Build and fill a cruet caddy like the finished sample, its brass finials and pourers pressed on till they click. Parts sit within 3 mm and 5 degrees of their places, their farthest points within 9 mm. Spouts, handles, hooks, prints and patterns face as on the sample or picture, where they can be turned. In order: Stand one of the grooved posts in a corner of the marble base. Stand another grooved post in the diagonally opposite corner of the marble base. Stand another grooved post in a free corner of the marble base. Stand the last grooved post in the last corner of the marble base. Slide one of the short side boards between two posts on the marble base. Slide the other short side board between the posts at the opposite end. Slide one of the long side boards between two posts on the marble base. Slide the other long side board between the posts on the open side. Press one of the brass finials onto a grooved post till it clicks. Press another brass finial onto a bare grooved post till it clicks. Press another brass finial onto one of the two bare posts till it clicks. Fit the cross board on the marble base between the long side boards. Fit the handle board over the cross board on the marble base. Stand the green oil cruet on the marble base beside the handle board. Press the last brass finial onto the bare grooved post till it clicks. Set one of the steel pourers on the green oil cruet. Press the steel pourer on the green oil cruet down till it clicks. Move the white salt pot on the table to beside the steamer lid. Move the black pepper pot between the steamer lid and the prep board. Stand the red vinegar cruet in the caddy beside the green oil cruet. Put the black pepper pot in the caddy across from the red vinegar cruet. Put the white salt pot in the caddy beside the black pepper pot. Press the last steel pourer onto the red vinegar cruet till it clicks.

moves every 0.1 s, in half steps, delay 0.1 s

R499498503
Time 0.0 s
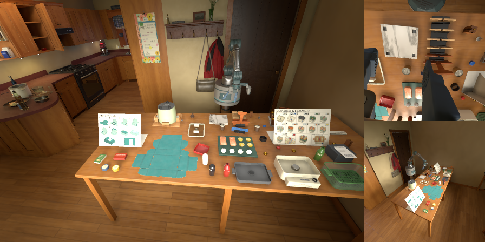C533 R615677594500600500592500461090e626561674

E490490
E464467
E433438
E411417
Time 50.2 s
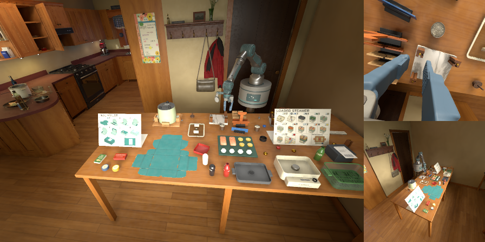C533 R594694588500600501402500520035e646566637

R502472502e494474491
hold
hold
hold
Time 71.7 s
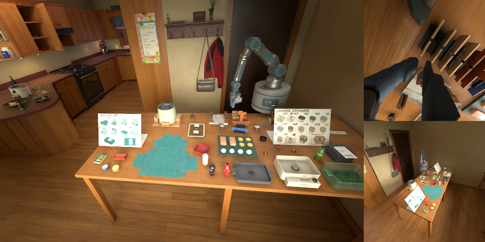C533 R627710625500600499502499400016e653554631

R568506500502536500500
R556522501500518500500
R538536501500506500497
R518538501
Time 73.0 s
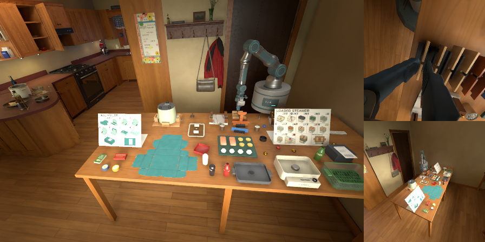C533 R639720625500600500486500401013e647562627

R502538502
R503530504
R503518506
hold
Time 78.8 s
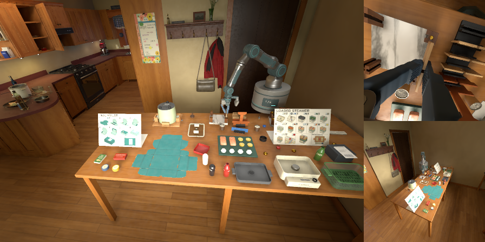C533 R602714603502600501598498481005e647567618

R502524502
R502536502
R502536500
R502532500
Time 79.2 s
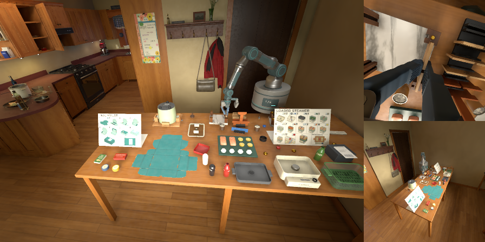C533 R602720603502600501598498481005e645570617

R502526502
R502518502
R502512502
hold
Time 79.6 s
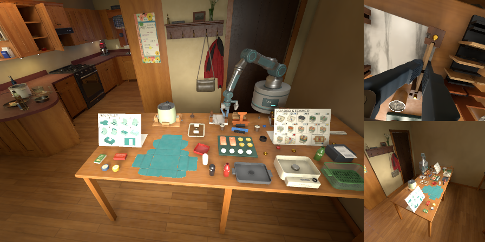C533 R602725603502600500598498481005e642576616

hold
hold
R502498500500500500500
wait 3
R502498502500500500510
hold
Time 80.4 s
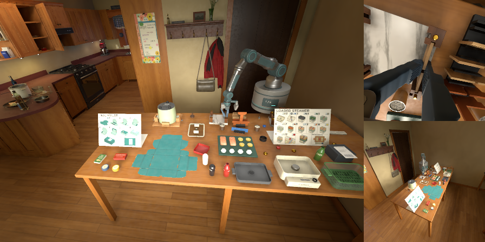C533 R602725603502600500598498481005e642576616

hold
hold
hold
hold
R504482501
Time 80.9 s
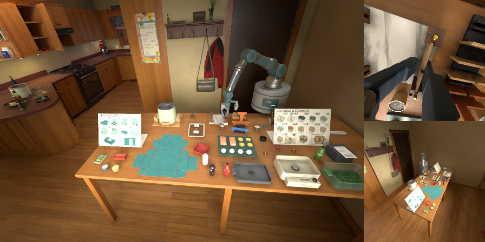C533 R602725603502600500598498481016e642576616

R510466500
R521452504
R533450510500504500500
R537462513500518500500
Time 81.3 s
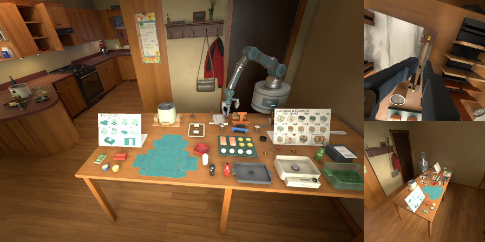C533 R604718603502600500598499480016e645570617

R540480514500534500500
R536492511502548500500
R533494510502558499500
R535494511500562500500
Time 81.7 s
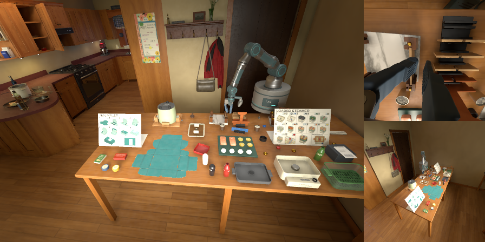C533 R611715605501600501589499455016e649564618

R539492514500562500500
R542492516500560500500
R546494517500560500500
R547496516500562500500
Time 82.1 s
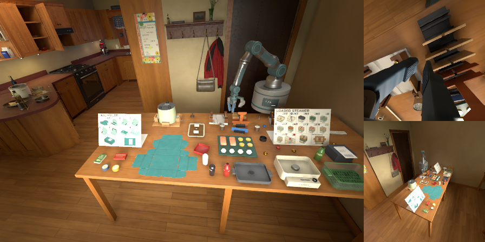C533 R619714608501600500561499420016e651561619

R546496514500562500500
R543496513500560500500
R540496513499560502500
R534496513499560502500
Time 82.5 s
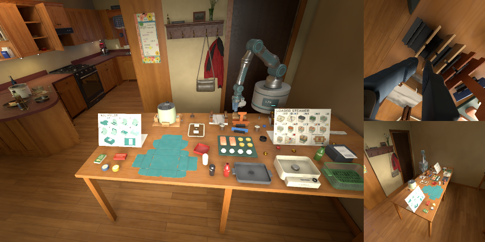C533 R629713611501600500514500401016e653557620

R533498511500554500500
R536508513500536500500
R541518513500516500500
R529522511
